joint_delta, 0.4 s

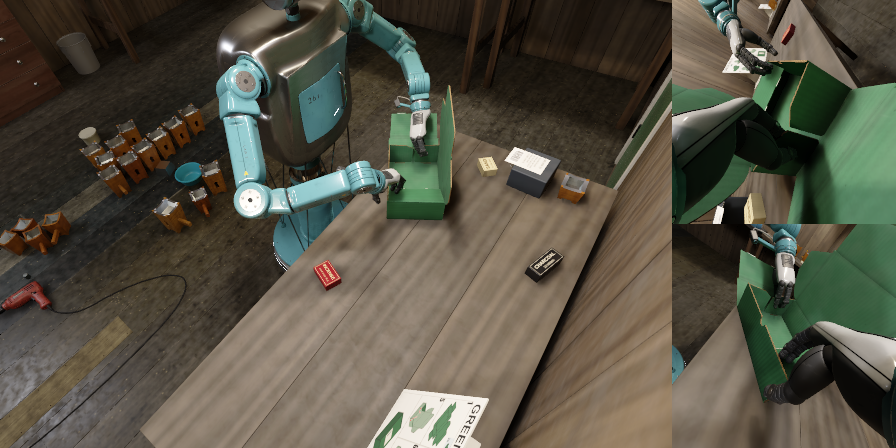R joints 46 39 -49 104 79 -66 -28, 437 -100 884, -8 11 -99, 27 96 9, 49, tips 15 15 124, 21 79 125, 5 81 126. L joints 21 49 -39 124 45 -49 -23, 420 153 850, 34 0 -94, -36 92 -14, 0, tips 15 -36 124, 21 -49 125, 4 -48 125. Torso joints 311. Base. Camera 876 -799 1804, -43 45 -79, 79 60 -9

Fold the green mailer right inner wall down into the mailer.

R564446471403552425307511t500492500i500508500m499506499 L501500498494506503496501t503482494i499515493m501505497
